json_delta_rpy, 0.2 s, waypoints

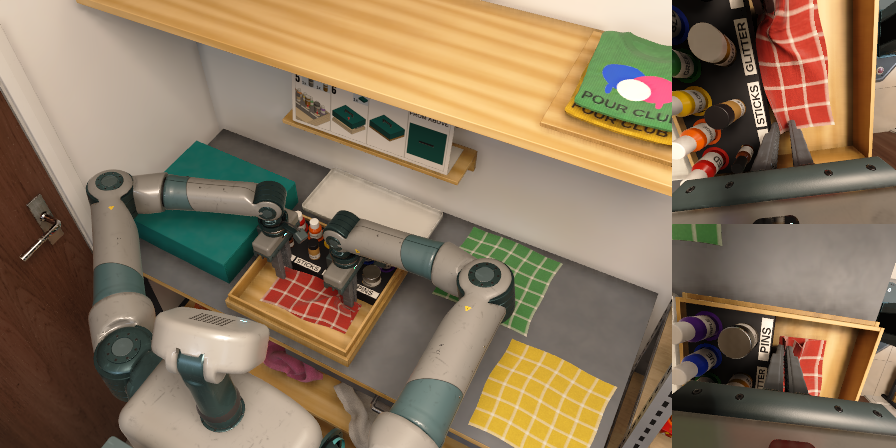R 545 82 30, 0 0 -100, -100 0 0, 4. L 545 273 29, 0 0 -100, -100 0 0, 18. Base. Camera -209 -431 1404, 52 37 -77, 51 -86 -7

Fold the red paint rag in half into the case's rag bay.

{"right": {"position": {"x": -0.2, "y": 0.1, "z": 0.0}, "rotation": {"roll": 0.0, "pitch": -0.1, "yaw": 0.0}, "grip": 0.14}, "left": {"position": {"x": 0.0, "y": -0.2, "z": 0.2}}, "base": {"forward": 0.0, "left": -0.1, "turn_left": 0.0}}
